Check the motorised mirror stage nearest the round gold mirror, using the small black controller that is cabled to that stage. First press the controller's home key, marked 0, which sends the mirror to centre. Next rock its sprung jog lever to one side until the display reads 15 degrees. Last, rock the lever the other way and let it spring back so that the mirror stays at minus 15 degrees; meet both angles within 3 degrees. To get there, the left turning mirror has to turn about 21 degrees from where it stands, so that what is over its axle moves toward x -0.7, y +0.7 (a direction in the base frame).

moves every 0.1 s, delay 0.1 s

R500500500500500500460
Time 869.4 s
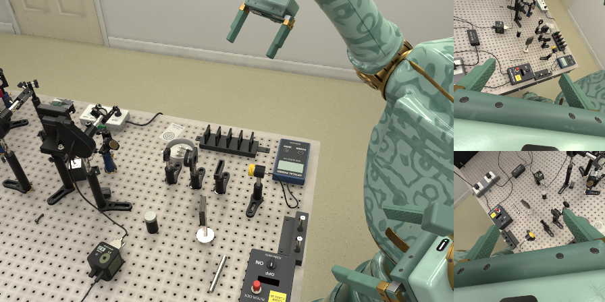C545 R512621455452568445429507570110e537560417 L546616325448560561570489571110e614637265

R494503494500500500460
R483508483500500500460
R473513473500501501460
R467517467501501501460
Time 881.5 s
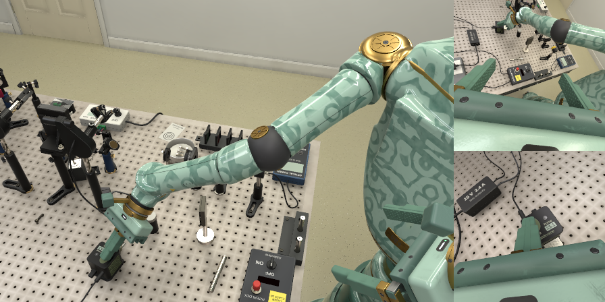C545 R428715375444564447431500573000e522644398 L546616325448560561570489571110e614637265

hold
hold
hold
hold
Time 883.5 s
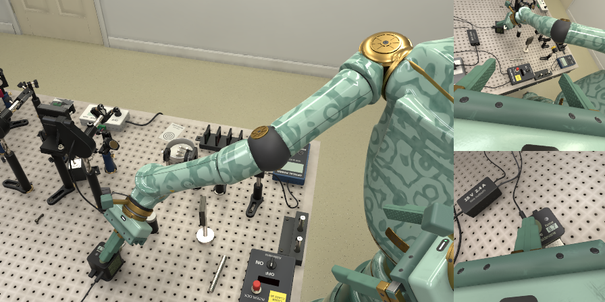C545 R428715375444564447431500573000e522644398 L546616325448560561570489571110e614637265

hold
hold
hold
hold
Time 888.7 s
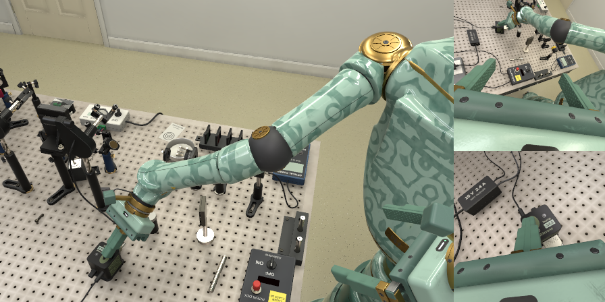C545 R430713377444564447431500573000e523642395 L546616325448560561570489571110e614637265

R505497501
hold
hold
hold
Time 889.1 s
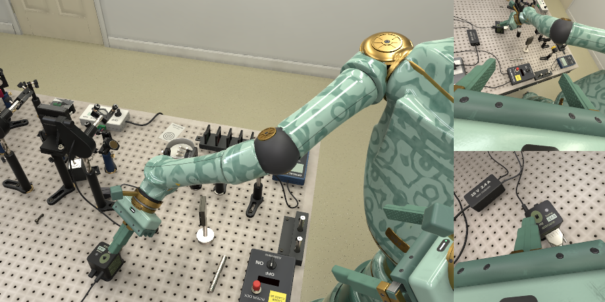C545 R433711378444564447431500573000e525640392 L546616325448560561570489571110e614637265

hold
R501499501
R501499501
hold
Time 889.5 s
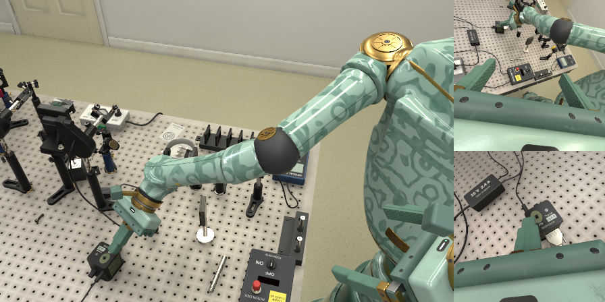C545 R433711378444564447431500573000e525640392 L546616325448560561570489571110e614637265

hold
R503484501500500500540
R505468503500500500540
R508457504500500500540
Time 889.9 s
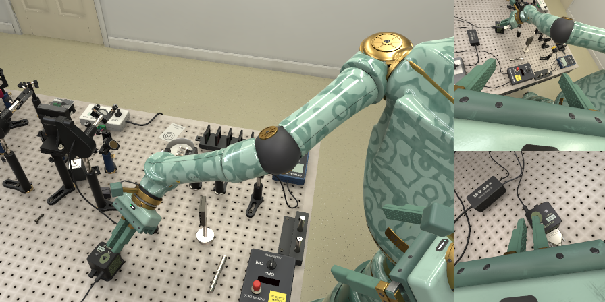C545 R434705379444564447431500573040e526635388 L546616325448560561570489571110e614637265

R511454506500500500540
R511461506500500500540
R509472505500500499530
R505485503
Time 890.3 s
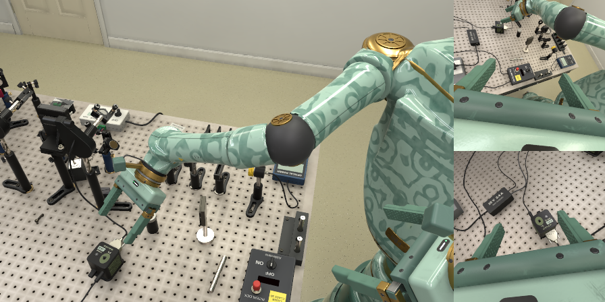C545 R438689381444564448432500573110e529623383 L546616325448560561570489571110e614637265

R502494502
hold
hold
hold
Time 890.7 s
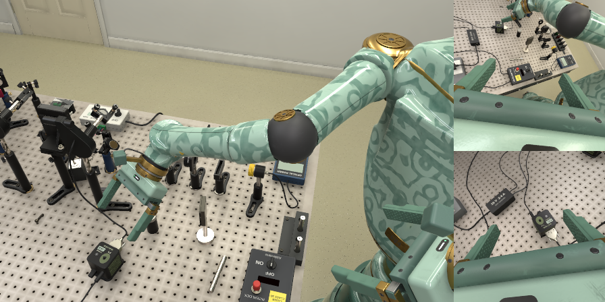C545 R439687382444564448431500573110e529622383 L546616325448560561570489571110e614637265

hold
hold
hold
hold
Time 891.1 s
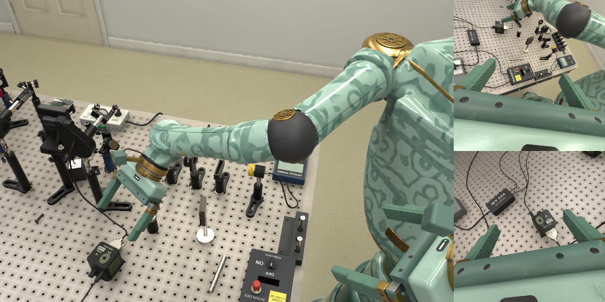C545 R439687382444564447431500573110e529622383 L546616325448560561570489571110e614637265

hold
hold
hold
hold
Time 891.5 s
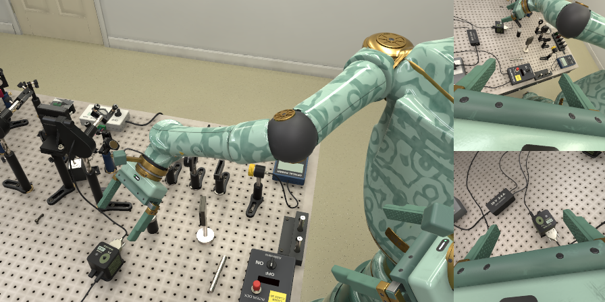C545 R439687382444564447431500573110e529622383 L546616325448560561570489571110e614637265

hold
hold
hold
hold
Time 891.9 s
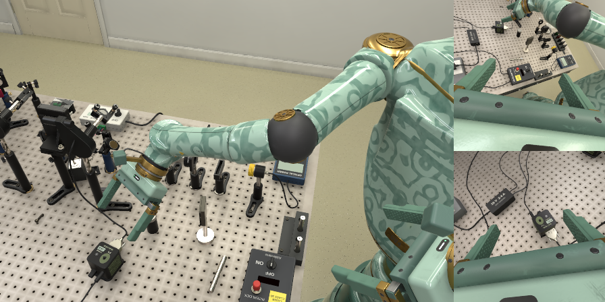C545 R439687382444564447431500573110e529622383 L546616325448560561570489571110e614637265

done
